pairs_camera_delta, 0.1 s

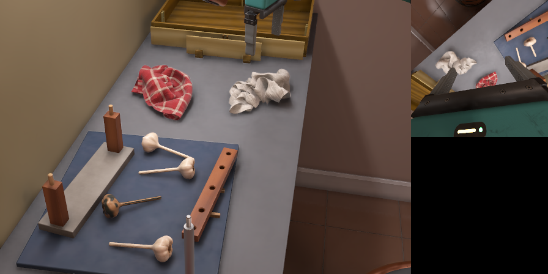R 131 -220 1252, 0 81 59, -55 49 -68, 110. Camera 822, 0 -81 -59

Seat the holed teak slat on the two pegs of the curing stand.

noop
